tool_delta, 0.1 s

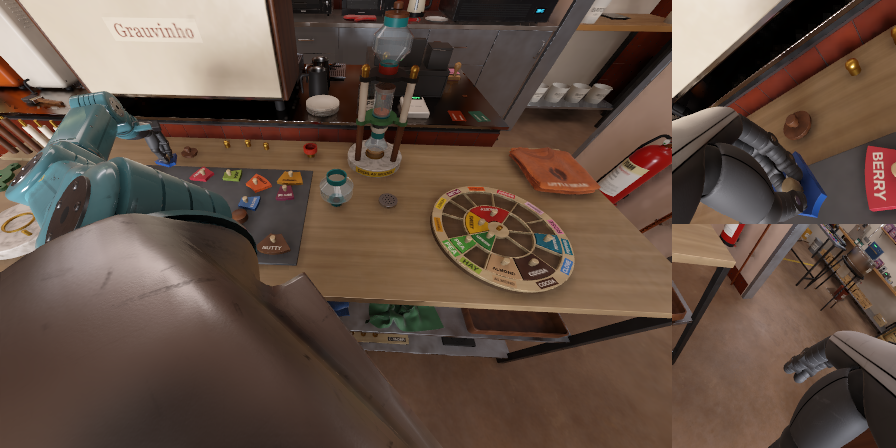R 491 318 -274, 0 100 0, 95 0 31, 96, tips 15 -12 123, 21 106 124, 4 106 125. L -543 430 613, 1 100 0, 32 0 -95, 7, tips 15 -35 124, 23 -58 125, 6 -57 125. Base. Head 52 52. Camera 522, 0 78 62, 100 0 0

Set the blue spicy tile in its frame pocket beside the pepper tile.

R499503502501500500500t500500500 L503501498500500500493t501493498i499504499m500503499 B534469517
